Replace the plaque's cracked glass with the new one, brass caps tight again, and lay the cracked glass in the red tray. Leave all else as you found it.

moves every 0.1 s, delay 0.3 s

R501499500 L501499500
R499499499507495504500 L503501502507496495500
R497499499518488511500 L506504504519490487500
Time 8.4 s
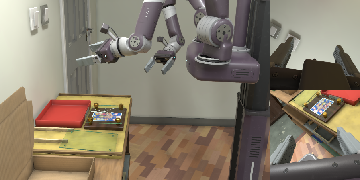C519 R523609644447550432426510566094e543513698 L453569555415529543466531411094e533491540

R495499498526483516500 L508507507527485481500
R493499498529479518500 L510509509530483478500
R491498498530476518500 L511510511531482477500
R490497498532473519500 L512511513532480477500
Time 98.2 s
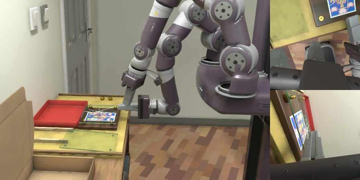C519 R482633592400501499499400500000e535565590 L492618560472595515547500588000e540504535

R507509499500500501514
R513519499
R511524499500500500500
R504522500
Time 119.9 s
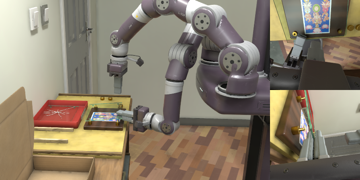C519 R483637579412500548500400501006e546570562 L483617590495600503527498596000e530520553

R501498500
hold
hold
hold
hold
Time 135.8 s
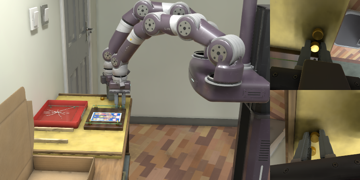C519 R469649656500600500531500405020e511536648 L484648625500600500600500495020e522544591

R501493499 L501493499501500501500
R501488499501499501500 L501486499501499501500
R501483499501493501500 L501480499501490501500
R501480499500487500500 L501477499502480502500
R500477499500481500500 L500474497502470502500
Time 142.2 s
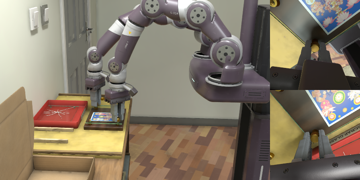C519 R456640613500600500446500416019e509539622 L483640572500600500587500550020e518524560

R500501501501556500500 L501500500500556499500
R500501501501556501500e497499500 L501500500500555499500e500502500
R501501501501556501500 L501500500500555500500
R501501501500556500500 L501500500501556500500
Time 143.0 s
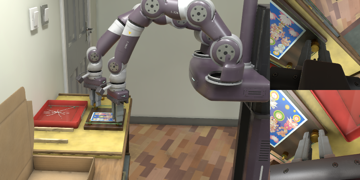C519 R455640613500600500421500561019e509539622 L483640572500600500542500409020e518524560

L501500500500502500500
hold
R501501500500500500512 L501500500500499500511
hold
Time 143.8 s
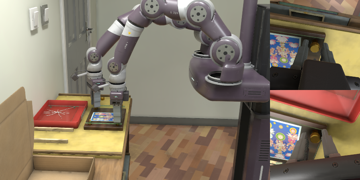C519 R455641613500600500460501592031e509539622 L483640572500600500494500400031e518524560

R501499500500456500500 L501499500500456501500
R501499500500445500500 L501499500500446501500
R501499500500444500500 L501499500499444500500
R501499500499444500500 L501499500499444500500
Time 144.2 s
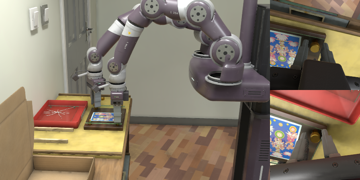C519 R456640613500600500454500589031e509539622 L483640572500600500500500400031e518524560

R501499500499444499500 L501499500500444500500
R501499500500444500500 L501499500500444500500
R501499500500445500500 L500499500499445500500
R501499500500444500500 L501499500499444500500
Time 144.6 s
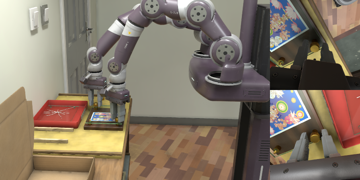C519 R455640613500600500402500520031e509539622 L483640572500600500578500438031e518524560

R501499500499444500500 L501499500500444501500
R501499500499444500500 L501499500500444501500
R501499500500444500500 L501499500500444500500
R501499500500444500500 L501499500500444500500
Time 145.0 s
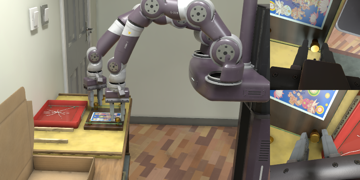C519 R455640613500600500420500440031e509539622 L483640572500600500599500516031e518524560

R501499500500444500500 L501499500499444500500
R501499500500443500500 L501499500499443500500
R501498500500443500500 L501499500500444500500
R502499500500444499500 L501499500500444500500
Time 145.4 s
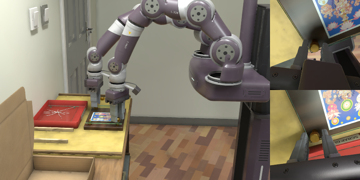C519 R455640613500600500490500401031e509539622 L483640572500600500554500584031e518524560

R501499500500444499500 L501499500500444501500
R501499500499444500500 L501499500500444501500
R501498500499444500500 L501499500500444500500
R501499500500445500500 L501499500499444500500
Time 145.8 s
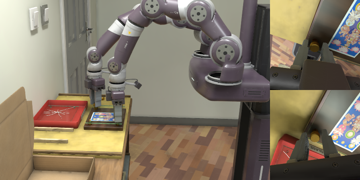C519 R455640613500600500567500426031e509539622 L483640572500600500474500597031e518524560

R501499500500445500500 L501499500499444500500
R501499500499444500500 L501499500500444501500
R501499500499448500500 L501499499500448501500
R501499500500467501500 L501499500500467500500
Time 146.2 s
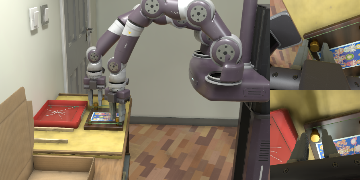C519 R455640613501600500600499500031e509539622 L483640572500600500411500545031e518524560

R501499500500487501500 L501499500500488500500
R501499500500498500500
R501499500500501500469 L501500500500500500469
hold
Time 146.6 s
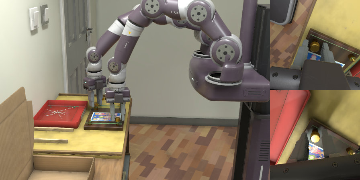C519 R455640613500600500576500564031e509539622 L483640572500600500403500477031e518524560

L501499500
R501499500500500500500
R501499500500504500500 L501499500500504500500
R501499500500523500500 L501499500500524500500
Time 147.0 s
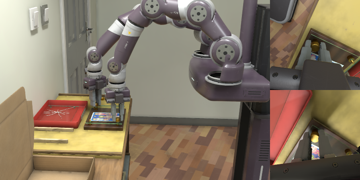C519 R455640613500600500575500566020e509539622 L483640572501600500403500476020e518524560

R501499500500544500500 L501499500500545500500
R501499500500554500500 L501499500500554500500
R501499500501555500500 L501499500501555500500
R501499500501556500500 L501499500501556500500
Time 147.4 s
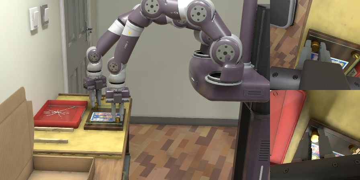C519 R455640613500600500589500546020e509539622 L483640572500600500400500500019e518524560

R501499500501556500500 L501499500500556500500
R501499500500556500500 L501499500500556500500
R501499500500556500500 L500499500501556499500
R501499500501556500500 L500499500500556499500
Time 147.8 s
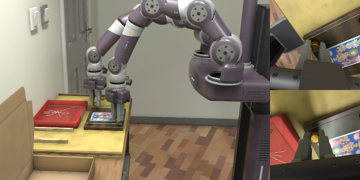C519 R455640613500600500594500466020e509539622 L483640572500600500432500574019e518524560

R501499500501556500500 L500499500500556500500
R501499500501556501500 L501499500501556500500
R501499500501556501500 L501499500501556500500
R501499500500556500500 L501499500501556500500
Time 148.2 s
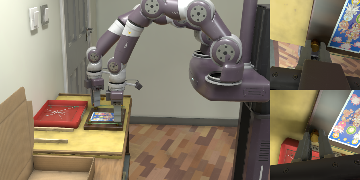C519 R455640613501600500538500407020e509539622 L483640572500600500509500600019e518524560

R501499500500556500500 L501499500501556500500
R501499500501557500500 L501499500501556500500
R501499500501556500500 L501499500500555499500
R501499500501556500500 L501499500500556499500
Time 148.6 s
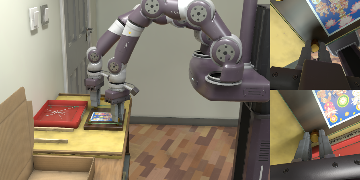C519 R455640613500600500467500406020e509539622 L483640572500600500573500569019e518524560

R501499500501556500500 L501499501500557500500
R501499500501556500500 L501499501501557500500
R502499500501556500500 L501499500501556499500
R502499500500556500500 L501499500500556500500
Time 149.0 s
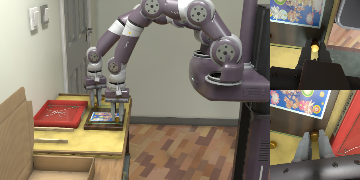C519 R455640613500600500408500462020e509539622 L483640572500600500600500492019e518524560

R502499500500556500500 L501499500500556500500
R502499500501556500500 L501499500500556500500
R502499500501552500500 L501499500501552500500
R501499500500533500500 L501499500500533500500
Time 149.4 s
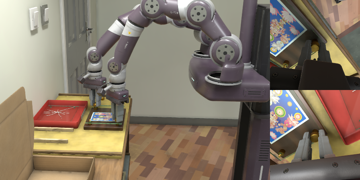C519 R455640613500600500410500543020e509539622 L482640572500600500560500420019e518524560

R501499500500512500500 L501499500500512500500
hold
hold
R501499500500500500511 L501499500500499500512
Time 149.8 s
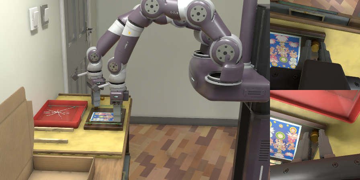C519 R455640613500600500460500591020e509539622 L483640572500600500494500400019e518524560

hold
hold
hold
R501499500500496500500 L501499500500497500500
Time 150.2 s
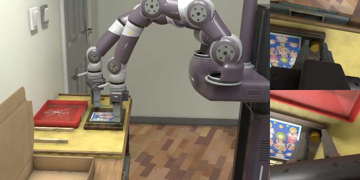C519 R455640613500600500460500592031e509539622 L483640572500600500494500400031e518524560

R501499500500476500500 L501499500500477500500
R501499500500456500500 L501499500500456500500
R501499500500446500500 L501499500500446500500
R501499500499444500500 L501499500500444501500
R501499500499444500500 L501499500499444501500
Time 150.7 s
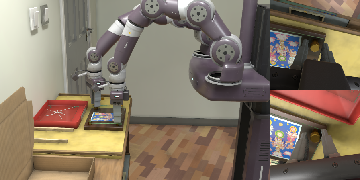C519 R455640613500600500447500585031e509540622 L483640572500600500508500400031e518524560

R501499500499444500500 L502499500499444500500
R501499500500445500500 L501499500500444500500
R501499500500444500500 L501499500500444500500
R501499500499443500500 L501499500500444500500
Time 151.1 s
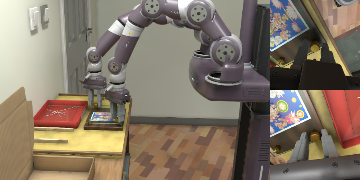C519 R455640613500600500402500519031e509540622 L483640572500600500579500438031e518524560

R501499500499444500500 L501499500499444500500
R501499500500444500500 L501499500499444500500
R501499500500444500500 L501499500500444500500
R501499500499444500500 L501500499500444501500
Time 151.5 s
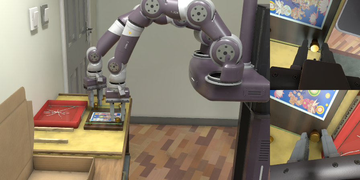C519 R455640613500600500420500440031e509540622 L483640572500600500599500516031e518524560

R501499500499444500500 L501500499499444500500
R501499500500445500500 L501499500500445500500
R501499500500444500500 L501499501500444501500
R501499500500444500500 L501499500500444500500
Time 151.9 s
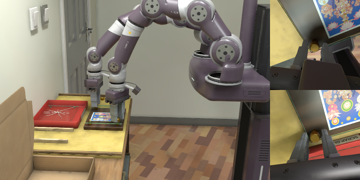C519 R455640613500600500491500400031e509540622 L483640572500600500553500584031e518524560

R501498500500445500500 L501499500500445500500
R501499500500444500500 L501499500499444500500
R501499500499444500500 L501499500499444500500
R501499500499444500500 L500499500500444501500
